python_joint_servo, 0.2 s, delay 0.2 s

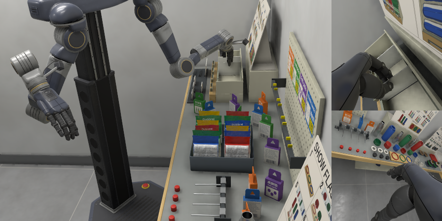R joints 104 37 -41 120 62 -109 -22, 291 -445 1108, 0 -1 -100, 100 0 0, 96, tips 15 -12 123, 21 106 124, 4 106 125, -13 107 122, -28 104 102. L joints 22 30 57 83 -55 -66 43, 207 664 925, -7 10 -99, 48 -87 -12, 0, tips 15 -40 124, 24 -54 125, 7 -52 125, -10 -43 56, -22 -42 51. Torso joints 696. Base. Camera 1258 -972 1708, -61 63 -48, 75 65 -9
right.servo_j([1.811, 0.654, -0.719, 2.091, 1.079, -1.902, -0.380])
right.gripper.move(0.096)
right.move_thumb(0.015, -0.012, 0.123)
right.move_index(0.021, 0.106, 0.124)
right.move_middle(0.004, 0.106, 0.125)
right.move_ring(-0.013, 0.107, 0.122)
right.move_little(-0.028, 0.104, 0.102)
left.servo_j([0.382, 0.528, 1.002, 1.442, -0.956, -1.144, 0.757])
left.gripper.move(0.000)
left.move_thumb(0.015, -0.040, 0.124)
left.move_index(0.024, -0.054, 0.125)
left.move_middle(0.007, -0.052, 0.125)
left.move_ring(-0.010, -0.043, 0.056)
left.move_little(-0.022, -0.042, 0.051)
torso.move(0.696)
base.move(0.000, 0.000, 0.000)

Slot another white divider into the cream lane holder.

right.servo_j([1.809, 0.655, -0.720, 2.091, 1.078, -1.902, -0.379])
left.servo_j([0.380, 0.521, 1.003, 1.430, -0.957, -1.133, 0.772])
left.move_thumb(0.015, -0.039, 0.124)
left.move_index(0.024, -0.055, 0.125)
left.move_middle(0.007, -0.053, 0.125)
left.move_little(-0.021, -0.042, 0.051)
